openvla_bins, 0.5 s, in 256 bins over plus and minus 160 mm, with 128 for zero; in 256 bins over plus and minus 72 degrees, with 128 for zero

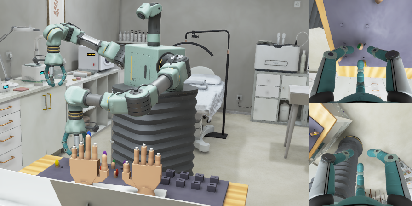R -494 -99 1972, -3 98 21, -1 -21 98, 39, tips 0 -28 146, 24 14 146, -24 14 147. L -326 207 1664, -3 98 22, 28 21 -94, 39, tips 0 28 147, 24 -13 146, -24 -13 146. Base. Camera 653, 4 -98 -22

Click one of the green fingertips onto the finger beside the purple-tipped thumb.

128 128 128 128 128 128 71 128 128 128 128 128 128 128 128 128 128 131 129 128 128 128 70 128 128 128 128 128 128 128 128 128 128 128 128
